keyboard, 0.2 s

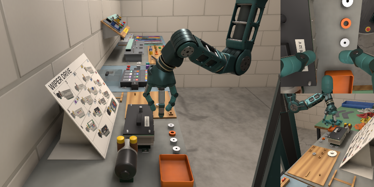R 66 345 668, 1 100 0, 84 -1 -54, 41, tips 0 -28 153, 25 14 152, -25 14 152. Base. Camera 1329, -1 39 92, 100 2 0

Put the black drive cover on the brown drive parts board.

> a26 w5 q13 x1
